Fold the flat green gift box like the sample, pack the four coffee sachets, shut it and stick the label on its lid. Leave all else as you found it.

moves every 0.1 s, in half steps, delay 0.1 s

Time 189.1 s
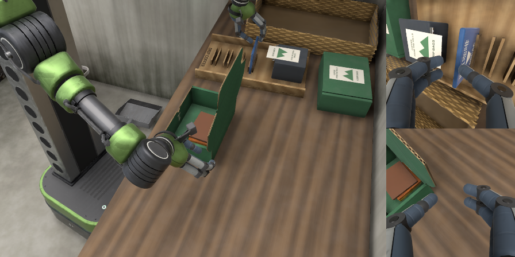C548 R505676388564570532546498411039t500471645i512528647m488528646e416602406 L554680528549586486418551525022t500520645i512481647m488481646e455620537

hold
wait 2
L497498498
hold
hold
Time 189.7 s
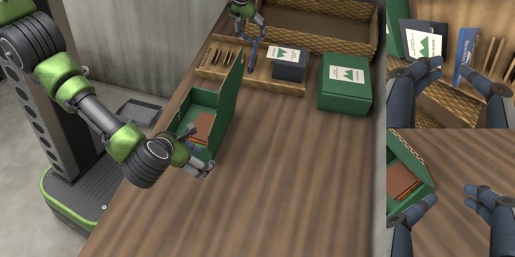C548 R505676388564570532546498411039t500471645i512528647m488528646e416602406 L554680527549586486418551525022t500520645i512481647m488481646e455620537

hold
hold
L499518502499500502500
L499534502t500501500m500499500
L499544502499498504500t500497499i500503499m500502499
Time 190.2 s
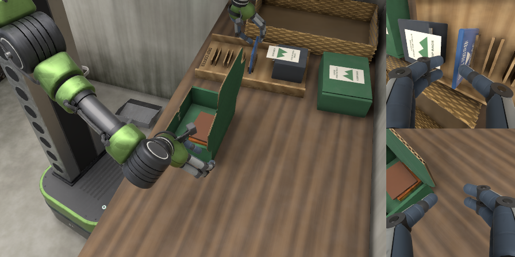C548 R504676388564570532546498411039t500471645i512528647m488528646e416602406 L554682527549586486417551524023t500521645i512481647m488481646e455620537

L497540501t500498500i500503500m500502500
L497532501501500503500t500499500i500502500m500501500
L496526499501500503500t500496499i500503499m500503499
L497516501t500500501i500501500m500499500
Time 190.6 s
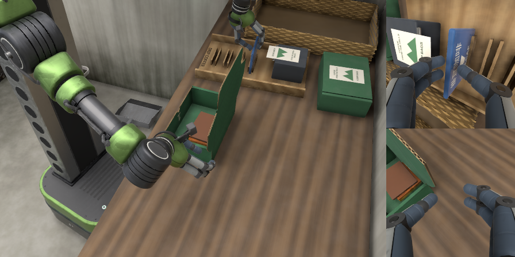C548 R505676388564570532546498411039t500471645i512528647m488528646e416602406 L554689527547587486416549524018t500518645i512483646m488483646e457619537

Lt500497499i500503499m500502499
Lt500501501i500500501m500499501
Lt500497499i500502499m500502500
Lt500497501i500503501m500503501
Li500504501
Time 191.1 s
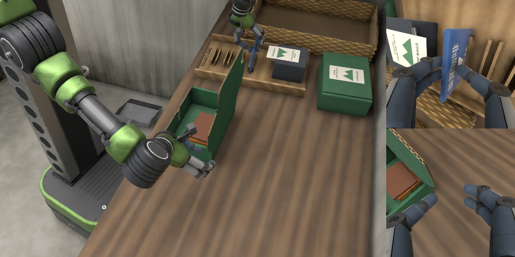C548 R504676388564570532546498411039t500471645i512528647m488528646e416602406 L554690527547587486416549524015t500516645i512485646m488484646e457619536

Lt500497501i500503501m500503501
Lt500496500i500505500m500504500
Lt500499500i500502499m500505500
Lt500501500m500506500
Lt500497498i500504498m500502499
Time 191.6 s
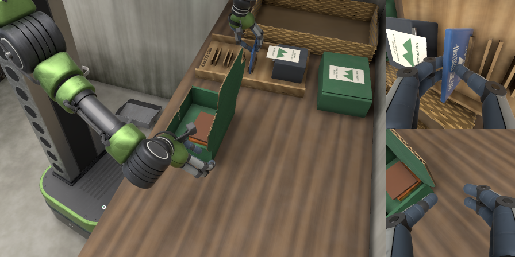C548 R504676388564570532546498411039t500471645i512528647m488528646e416602406 L554690527547587486416549524009t500514646i512488647m488488647e457619536

Lt500492497i500506498m500502498
Lt500489496i500507498m500504498
Lm500505498
Lt500492497
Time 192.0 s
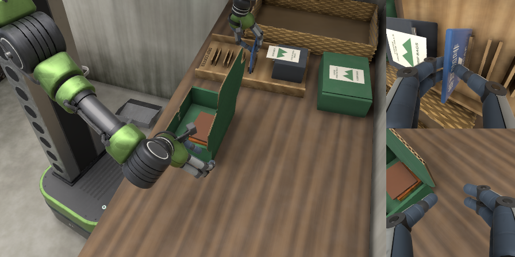C548 R505676388564570532546498411039t500471645i512528647m488528646e416602406 L554690527547587486416549524005t500512645i512489647m488489646e457619536

Li500507497
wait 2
L494458498499500494500
L490420493497500491500
L477408470495500482500
